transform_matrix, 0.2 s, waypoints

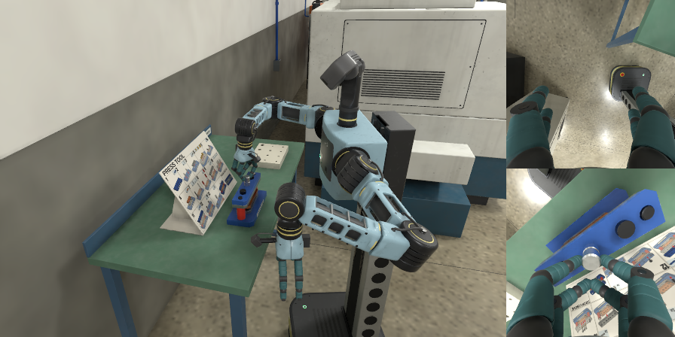R 419 -145 1025, 6 -7 -100, 77 63 0, 19, tips 18 -17 131, 19 19 131, -19 5 126, -19 -5 126. L 299 481 1081, 0 0 -100, 0 -100 0, 112, tips 19 66 131, 19 -66 131, -19 -66 131, -19 66 131. Base. Camera 379 1137 1738, 0 -88 -47, -100 1 -3
right matrix: -0.632 0.773 0.059 0.419 0.769 0.634 -0.074 -0.145 -0.095 -0.001 -0.995 1.025; gripper: 0.019; thumb: 0.018 -0.017 0.131; index: 0.019 0.019 0.131; middle: -0.019 0.005 0.126; ring: -0.019 -0.005 0.126
left matrix: 1.000 0.000 -0.002 0.299 0.000 -1.000 0.000 0.481 -0.002 0.000 -1.000 1.081; gripper: 0.112; thumb: 0.019 0.066 0.131; index: 0.019 -0.066 0.131; middle: -0.019 -0.066 0.131; ring: -0.019 0.066 0.131
base: 0.000 0.000 0.000

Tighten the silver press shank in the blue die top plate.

right matrix: -0.050 0.999 0.002 0.409 0.994 0.050 -0.096 -0.148 -0.096 -0.002 -0.995 1.025; gripper: 0.005; thumb: 0.019 -0.001 0.124; index: 0.019 -0.006 0.120; middle: -0.019 -0.005 0.121; ring: -0.019 0.005 0.121
left matrix: 1.000 0.000 -0.001 0.299 0.000 -1.000 0.000 0.481 -0.001 0.000 -1.000 1.081
